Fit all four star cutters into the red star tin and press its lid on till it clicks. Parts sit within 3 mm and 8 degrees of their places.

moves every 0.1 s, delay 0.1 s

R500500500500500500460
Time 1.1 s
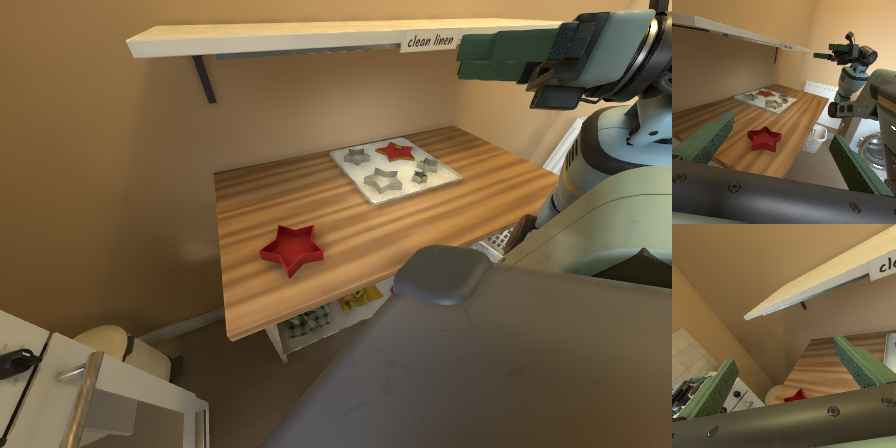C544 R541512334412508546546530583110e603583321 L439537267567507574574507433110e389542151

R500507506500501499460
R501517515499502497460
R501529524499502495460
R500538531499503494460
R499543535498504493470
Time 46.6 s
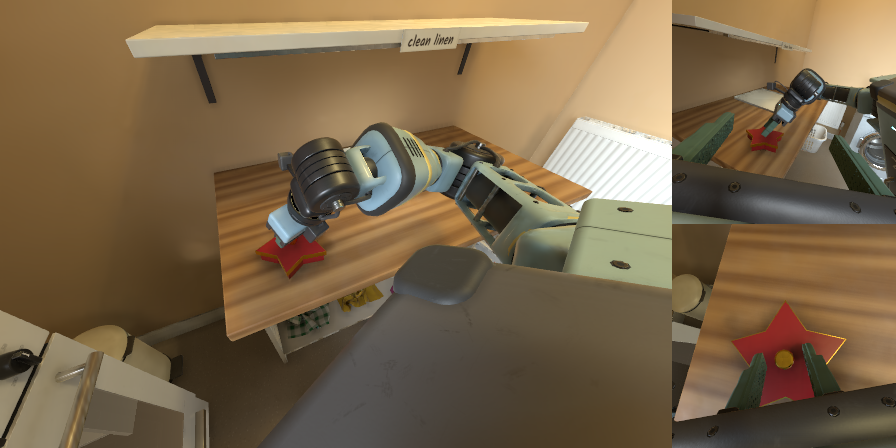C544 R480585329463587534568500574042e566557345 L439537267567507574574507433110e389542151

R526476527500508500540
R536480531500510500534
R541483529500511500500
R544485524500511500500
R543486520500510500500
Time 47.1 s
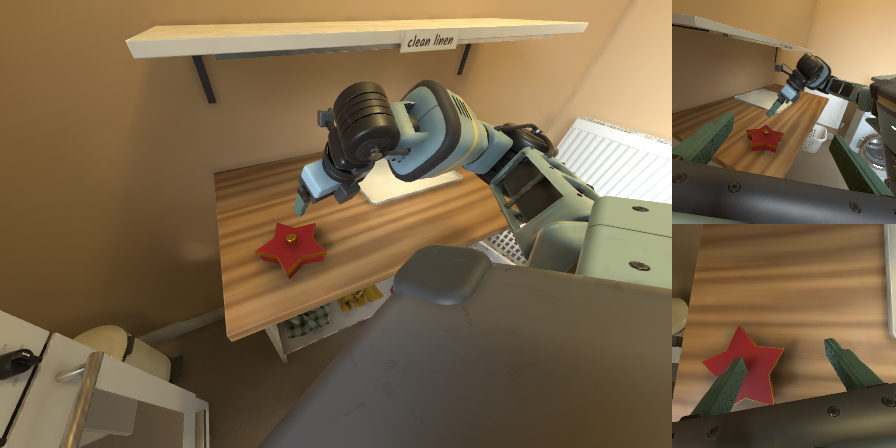C544 R497573343469586540579500561090e582549343 L439537267567507574574507433110e389543151

R535490513500507500500
R526493508500505500500
R514496503
hold
R500500500500501499500
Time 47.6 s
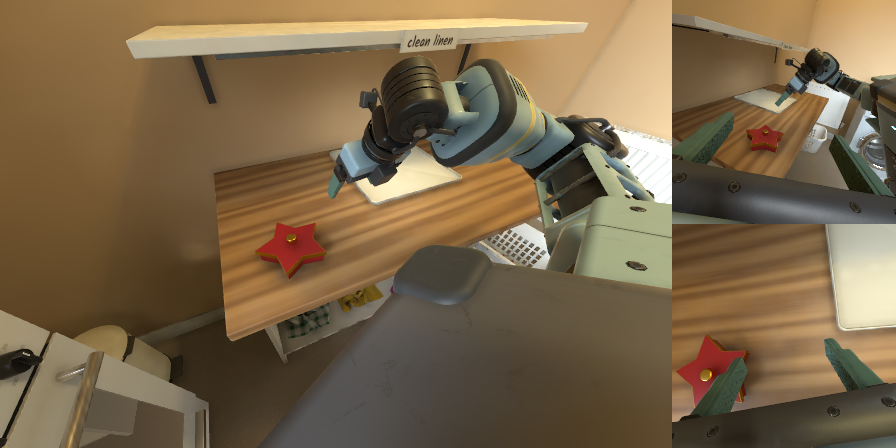C544 R511569348473586543585500553090e599544336 L439537267567507574574507433110e389543151

hold
R499500501500500500500
hold
hold
hold
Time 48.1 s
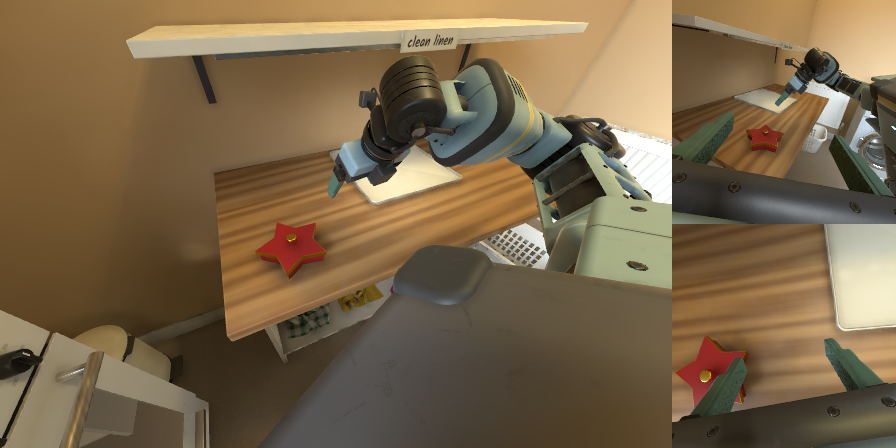C544 R511569348474587543585500552090e599544336 L439537267567507574574507433110e389542151

hold
hold
hold
hold
hold
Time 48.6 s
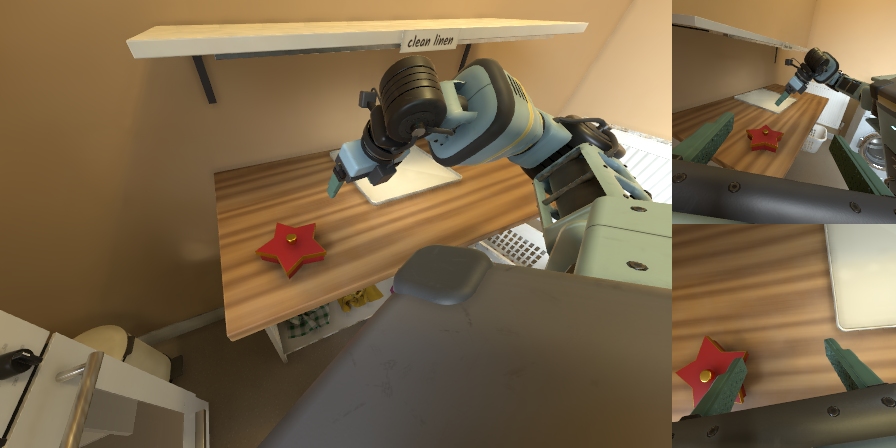C544 R511569348474587543585500553090e599544336 L439537267567507574574507433110e389542151

hold
hold
hold
hold
hold
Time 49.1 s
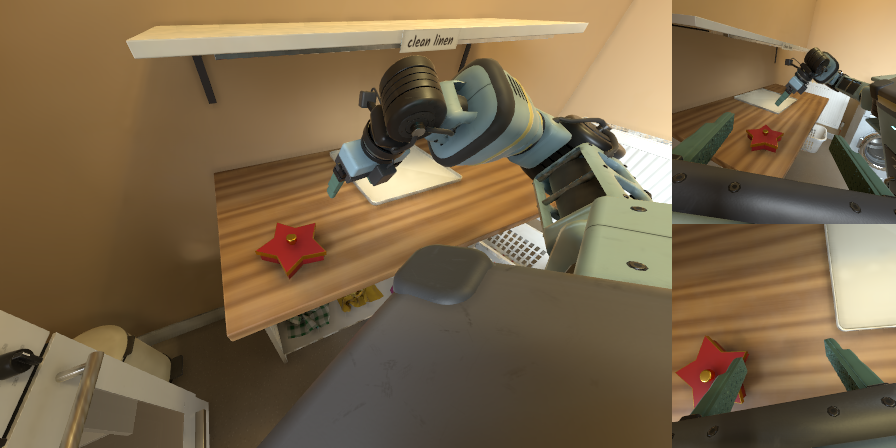C544 R511569348474587543585500553090e599544336 L439537267567507574574507433110e389542151

done
